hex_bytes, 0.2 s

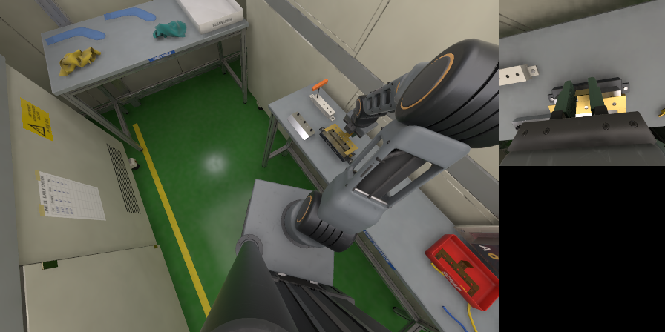R 425 579 382, 30 94 16, 49 0 -87, 23. Base. Camera 667, 0 93 36, 100 0 0

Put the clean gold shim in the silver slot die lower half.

7F48058197F07FA808FFE800800800
